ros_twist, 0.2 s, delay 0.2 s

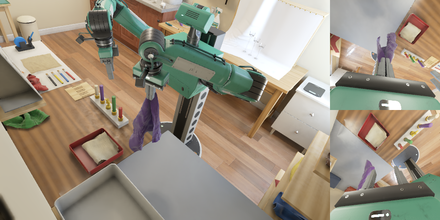R 589 1 1236, -9 13 -99, -58 -82 -5, 54. L 580 237 1267, -15 -7 -99, 33 -94 1, 2. Base. Camera 988 639 1727, -58 -46 -67, -71 69 14

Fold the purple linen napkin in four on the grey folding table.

right_twist: {linear: {x: -0.008, y: -0.028, z: -0.043}, angular: {x: 0.25, y: 0.30, z: -0.52}}
right_gripper: {position: 0.054}
left_twist: {linear: {x: -0.003, y: -0.007, z: 0.010}, angular: {x: 0.01, y: -0.07, z: -0.44}}
left_gripper: {position: 0.000}
cmd_vel: {linear: {x: 0.000, y: 0.000}, angular: {z: 0.00}}
